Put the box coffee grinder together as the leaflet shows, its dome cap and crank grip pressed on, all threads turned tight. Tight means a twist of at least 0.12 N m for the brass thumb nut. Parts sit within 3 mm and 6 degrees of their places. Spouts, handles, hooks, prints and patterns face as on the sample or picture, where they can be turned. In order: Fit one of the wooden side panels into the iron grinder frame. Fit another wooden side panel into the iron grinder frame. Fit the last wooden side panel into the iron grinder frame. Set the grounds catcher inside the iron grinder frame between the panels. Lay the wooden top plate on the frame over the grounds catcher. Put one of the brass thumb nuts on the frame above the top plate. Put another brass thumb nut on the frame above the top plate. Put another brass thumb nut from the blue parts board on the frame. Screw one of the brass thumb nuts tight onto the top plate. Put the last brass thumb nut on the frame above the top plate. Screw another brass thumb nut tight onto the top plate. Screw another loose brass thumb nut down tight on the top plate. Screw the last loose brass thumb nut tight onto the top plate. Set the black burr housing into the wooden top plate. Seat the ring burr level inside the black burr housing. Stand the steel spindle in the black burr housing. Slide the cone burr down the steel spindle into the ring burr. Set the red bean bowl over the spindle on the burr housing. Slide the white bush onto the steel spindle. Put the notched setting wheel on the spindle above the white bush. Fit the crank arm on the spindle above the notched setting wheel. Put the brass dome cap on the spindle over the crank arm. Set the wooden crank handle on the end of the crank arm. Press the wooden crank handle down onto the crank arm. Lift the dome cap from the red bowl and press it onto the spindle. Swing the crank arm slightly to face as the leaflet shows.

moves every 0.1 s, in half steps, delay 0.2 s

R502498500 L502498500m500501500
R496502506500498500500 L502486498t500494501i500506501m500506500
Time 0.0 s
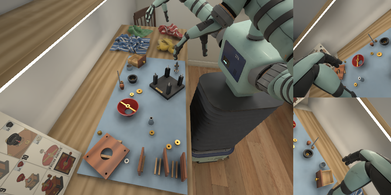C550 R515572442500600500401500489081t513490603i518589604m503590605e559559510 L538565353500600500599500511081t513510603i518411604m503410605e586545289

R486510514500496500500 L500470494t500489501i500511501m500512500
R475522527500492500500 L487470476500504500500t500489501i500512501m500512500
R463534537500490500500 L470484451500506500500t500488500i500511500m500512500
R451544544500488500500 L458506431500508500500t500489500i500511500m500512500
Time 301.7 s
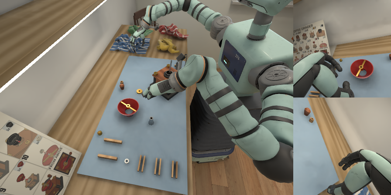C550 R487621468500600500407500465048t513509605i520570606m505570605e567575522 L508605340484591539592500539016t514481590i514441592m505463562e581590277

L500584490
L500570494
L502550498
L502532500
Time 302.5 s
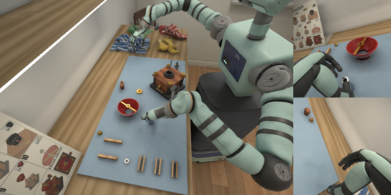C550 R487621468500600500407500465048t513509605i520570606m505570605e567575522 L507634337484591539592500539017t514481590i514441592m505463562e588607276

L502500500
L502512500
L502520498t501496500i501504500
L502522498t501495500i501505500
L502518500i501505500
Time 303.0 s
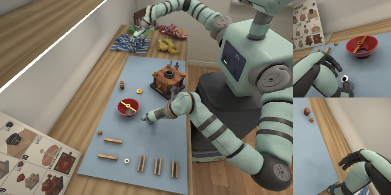C550 R487621468500600500407500465048t513509605i520570606m505570605e567575522 L507636337484591539592500539016t514481590i514441592m505463562e588608276

L502508500i500505500
Lt500498500i500505500
Li500505500
Lt500498500i500505500
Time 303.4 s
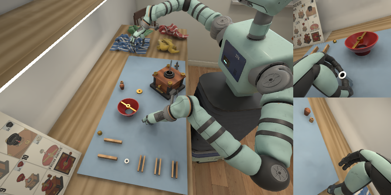C550 R487621468500600500407500465048t513509605i520570606m505570605e567575522 L507639337484591539592500539009t514476590i515446592m505463562e589610276

Lt500501499i500501499
Lt500498499i500503498m500500499
Lt501495498i501504497m500500497
Li501505497
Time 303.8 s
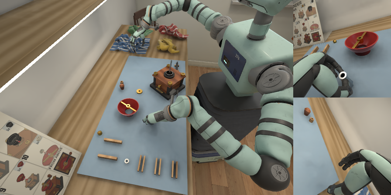C550 R487621468500600500407500465048t513509605i520570606m505570605e567575522 L507639337484591539592500539007t514476590i515450592m505463562e589610276

Lt501494498i501506498m500500497
Lm500500497
L502492502
L502474502t501494498i501506497m500500497
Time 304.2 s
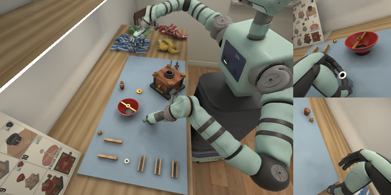C550 R487621468500600500407500465048t513509605i520570606m505570605e567575522 L507639337484591539592500539005t515475590i515451592m505463559e589610276

L506454506
L511432520500504500500
L515416538500508500500m500500498
L522412553498510500500
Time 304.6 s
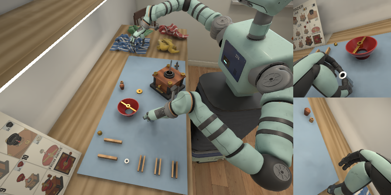C550 R487621468500600500407500465048t513509605i520570606m505570605e567575522 L507633338484591539592500538005t515474590i515451592m505463556e588608276

L526414563498512500500
L530420571500516500500m500499498
L533426577500516500500
L533430581500516500500
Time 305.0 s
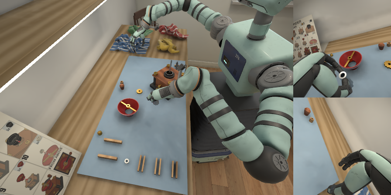C550 R487621468500600500407500465048t513509605i520570606m505570605e567575522 L512614350487591539595500531005t515474590i515451592m505463554e580598279

L533432583500518500500
L535436583500518500500
L537440585500518500500e448460556
L537444589502518500500e450462562
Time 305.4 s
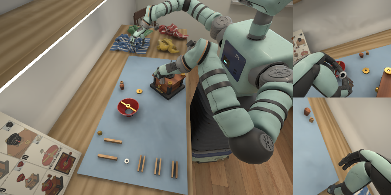C550 R487621468500600500407500465048t513509605i520570606m505570605e567575522 L518601366491591540598501520005t515474590i515451592m505462552e568587287

L535452589502518500500e454464566
L535468585502518500500
L532490571502516500500
L521510543502510500500
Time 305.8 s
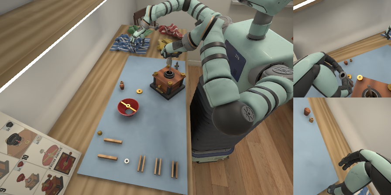C550 R487621468500600500407500465048t513509605i520570606m505570605e567575522 L527589388498591540600501505005t515474590i515451592m505462552e558577300

L511520516502504500500
L504514502
hold
hold
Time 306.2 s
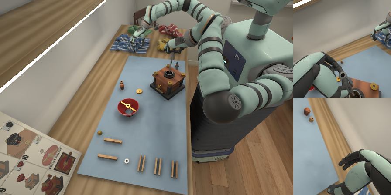C550 R487621468500600500407500465048t513509605i520570606m505570605e567575522 L531592397500591541600500499005t515474590i515451592m505462552e553576308

hold
L502500498
L502502496502502502500
L502504496
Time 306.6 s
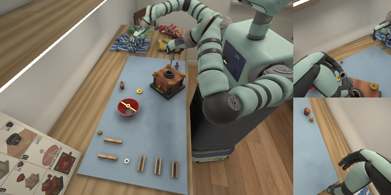C550 R487621468500600500407500465048t513509605i520570606m505570605e567575522 L531592397500591541600500498005t515474590i515451592m505462552e553577308

L504504496
L504502498
L502502500
hold
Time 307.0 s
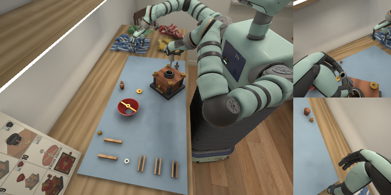C550 R487621468500600500407500465048t513509605i520570606m505570605e567575522 L531594396500591542600501498005t515474590i515451592m505462552e553579307

hold
hold
L504512498
L504528498500498500500e498532498
L502536496
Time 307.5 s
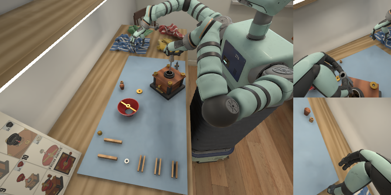C550 R487621468500600500407500465048t513509605i520570606m505570605e567575522 L530594397500591542600501498005t515474590i515451592m505462552e553580307

L502538498
L504538498
L504538498
L502538498
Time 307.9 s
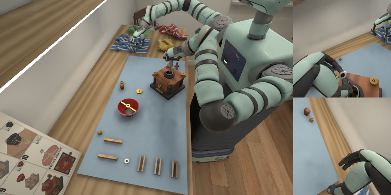C550 R487621468500600500407500465048t513509605i520570606m505570605e567575522 L530602396500591542600501499005t515474590i515451592m505462552e553586306

L502538498
L504540498
L504538498
L502528498e504538500
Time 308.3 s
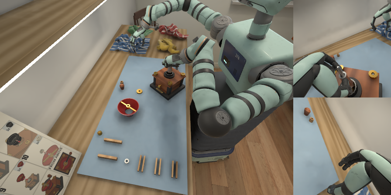C550 R487621468500600500407500465048t513509605i520570606m505570605e567575522 L530610396500591542600501498005t515474590i515451592m505462552e554593306

L502520498
L502510498
hold
hold
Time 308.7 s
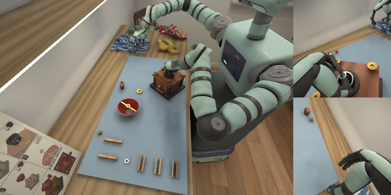C550 R487621468500600500407500465048t513509605i520570606m505570605e567575522 L530618396500591542600501498005t515474590i515451592m505462552e554600305

hold
Lt500496498i501505497
Lt500498499i500502499
Lt500501500i500499500
Lt500502500
Lt500503500i500498500
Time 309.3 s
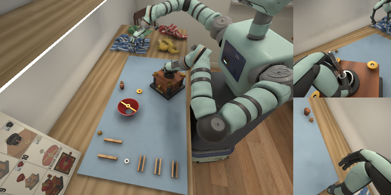C550 R487621468500600500407500465048t513509605i520570606m505570605e567575522 L530619396500591542600501498005t515475590i515451592m505462552e555601305

Lt500503500i500498500
Lt499505500i499493500m500500502
Li499493499m500501505
Lt500501500m500502506
